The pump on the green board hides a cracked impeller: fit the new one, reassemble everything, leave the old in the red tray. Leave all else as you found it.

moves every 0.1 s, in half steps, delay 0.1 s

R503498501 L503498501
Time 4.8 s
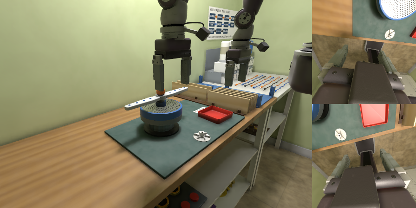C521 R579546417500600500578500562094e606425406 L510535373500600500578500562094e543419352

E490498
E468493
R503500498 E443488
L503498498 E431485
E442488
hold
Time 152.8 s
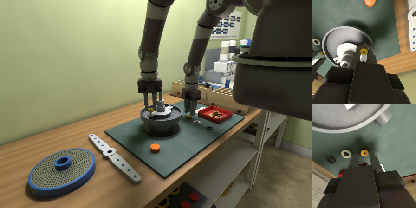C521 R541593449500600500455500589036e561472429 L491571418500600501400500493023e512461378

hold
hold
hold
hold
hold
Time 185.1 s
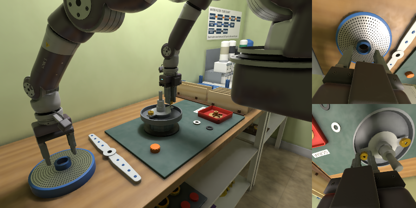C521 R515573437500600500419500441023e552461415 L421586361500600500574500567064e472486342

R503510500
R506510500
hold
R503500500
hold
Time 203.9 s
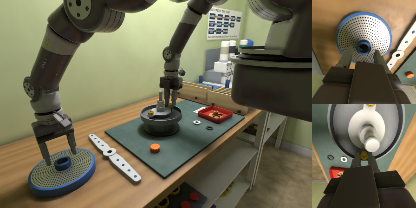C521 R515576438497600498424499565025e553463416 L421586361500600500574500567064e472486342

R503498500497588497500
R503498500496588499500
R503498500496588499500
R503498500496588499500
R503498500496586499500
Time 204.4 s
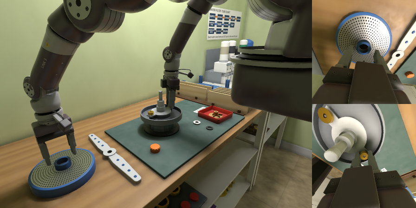C521 R515576438497600499492501600025e553463416 L421586361500600500574500567064e472486342

R503498500496586499500
R503498500496588499500
R503498500496588499500
R503498500496588499500
R503498500496586499500
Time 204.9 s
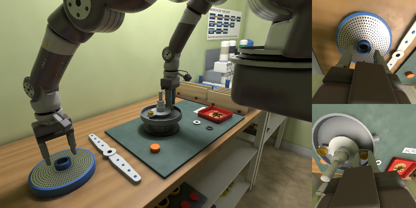C521 R515576438498600498565503576025e553464416 L421586361500600500574500567064e472486342

R503498500497588500500
R503498500497588500500
R503498500497588500500
R503498500497586500500
R503498500497586500500
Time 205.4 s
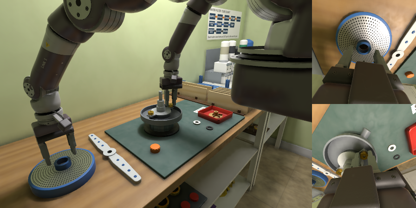C521 R515576438498600498600503508025e553463417 L421586361500600500574500567064e472486342

R503498500499588499500
R503498500499588499500
R501498499497588497500
R501498499496588499500
R501498499496588499500
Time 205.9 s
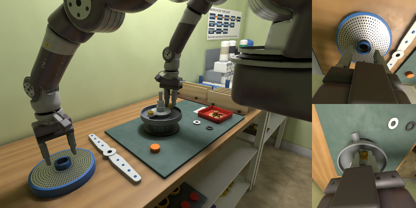C521 R515576438497600498577501436025e553463417 L421586361500600500574500567064e472486342

R503498500500486500500
hold
hold
hold
hold
L501508501
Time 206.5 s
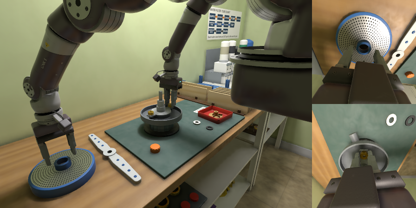C521 R515576438498600497580500440025e553463417 L421586361500600500574500567064e472486342

L501520501
L503526500
L503522500
L503512500
R503498500501500501511 L503504500500500500476
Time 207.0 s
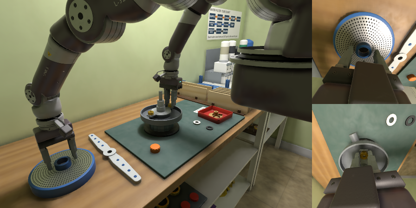C521 R515576438498600497580500440025e553463417 L421592361501600500574499567064e472492342

hold
hold
hold
hold
L503498500500500503490
hold
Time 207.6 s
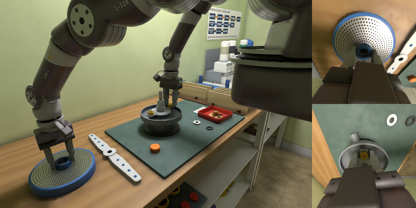C521 R515576438497600498580501440036e553463417 L420592362501600500574499567047e472492342

hold
R506484500501498499500 L504474498500500500500
R513468501501494499512 L503448500
R535468497503480500500 L501420501
R562482494504466498500 L510404504
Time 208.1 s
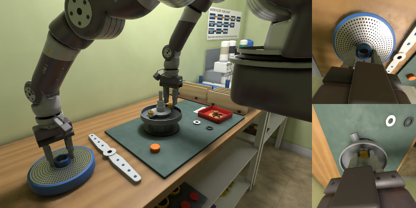C521 R516572438498600499582501443048e554458416 L420586362500600500574500567047e472483342

R592500492503454497500 L520384513
R609516491503448497500 L532372524
R606542491501446499500 L550374540
R592564492501446499500 L566382552
R566582493501446499500 L581402563
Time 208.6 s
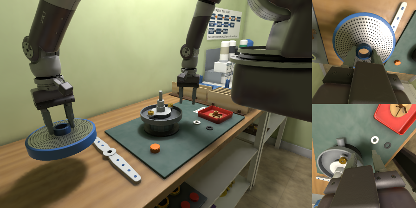C521 R540577436499600501599501483048e562456420 L428557368499600501574500567047e480455345

R542588495500448500500 L590416571
R521574498500456500500 L597432578
R511552499500470500500 L601442582
R504524498500484500500 L607456584
L609464586500500500500
